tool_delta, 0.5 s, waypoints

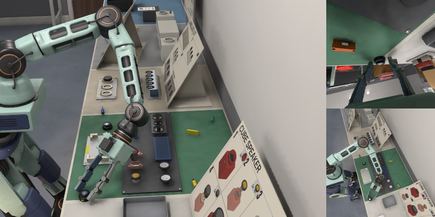R -251 874 1124, -55 64 -53, 69 0 -72, 53. Base. Camera 894, -1 47 88, 100 2 0

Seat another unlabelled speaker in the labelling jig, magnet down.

R501500501500500500460 B500500500
